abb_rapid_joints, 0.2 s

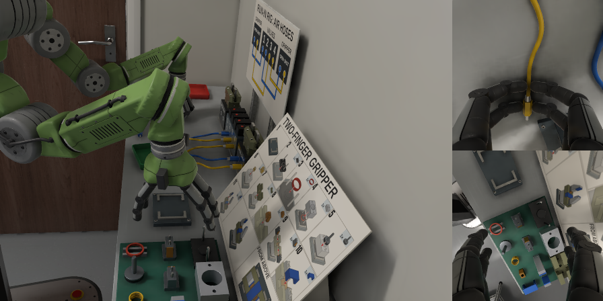R joints 39 -40 81 82 116 161 105, 357 -379 137, 15 4 -99, 85 -52 10, 126, tips 18 -74 147, 18 74 147, -18 74 147, -18 -74 147. L joints 15 19 9 80 128 137 83, 530 321 -2, 0 0 -100, -87 50 0, 3, tips 18 11 131, 18 -8 131, -18 -14 131, -18 15 130. Torso joints 746. Base. Camera 185 -992 642, 34 80 -49, 94 -34 10
T_ROB_R: MoveAbsJ [38.7,-39.8,80.9,81.8,116.2,161.3,104.6], vmax, fine, tool0;
T_ROB_R: g_MoveTo 126.1;
T_ROB_R: Set_thumb [18.4,-73.8,146.7];
T_ROB_R: Set_index [18.4,73.6,146.7];
T_ROB_R: Set_middle [-18.4,73.6,146.7];
T_ROB_R: Set_ring [-18.4,-73.6,146.7];
T_ROB_L: MoveAbsJ [15.4,18.5,9.0,80.4,128.0,137.5,82.8], vmax, fine, tool0;
T_ROB_L: g_MoveTo 3.2;
T_ROB_L: Set_thumb [18.4,10.7,131.0];
T_ROB_L: Set_index [18.4,-8.5,131.1];
T_ROB_L: Set_middle [-18.4,-14.4,130.5];
T_ROB_L: Set_ring [-18.4,14.8,130.4];
Set_torso [746.5];
Set_base [0.0,0.0,0.0];

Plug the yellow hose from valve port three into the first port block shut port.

T_ROB_R: MoveAbsJ [38.7,-39.8,81.0,81.7,116.1,161.3,104.6], vmax, fine, tool0;
T_ROB_L: MoveAbsJ [15.4,18.4,8.8,80.4,128.2,137.2,82.9], vmax, fine, tool0;
T_ROB_L: g_MoveTo 0.6;
T_ROB_L: Set_thumb [18.4,-7.1,117.9];
T_ROB_L: Set_index [18.4,16.7,110.5];
T_ROB_L: Set_middle [-18.4,11.5,112.3];
T_ROB_L: Set_ring [-18.4,-11.1,112.2];
